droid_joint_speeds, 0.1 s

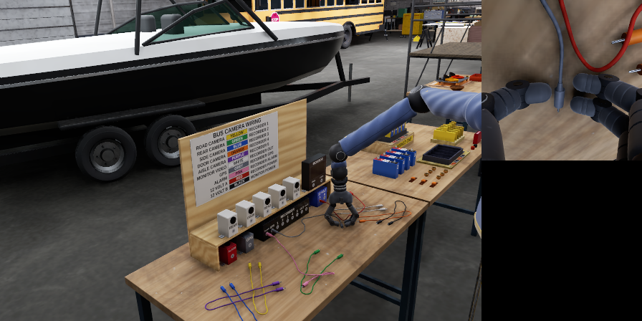R joints 80 74 -115 89 -59 6 -84, 576 -664 4, -9 14 -99, -98 -17 7, 23, tips 0 -24 158, 15 22 160, -15 22 160. Torso joints 908. Base. Camera 553 1134 1012, 26 -90 -35, -97 -26 -5

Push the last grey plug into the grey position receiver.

[0.00, 0.00, 0.00, 0.00, 0.00, 0.00, 0.00, 0.86, 0.000, 0.010, -0.005, 0.000, -0.016, 0.005, 0.000, 0.000, 0.000, 0.000, 0.000, 0.000, 0.00]
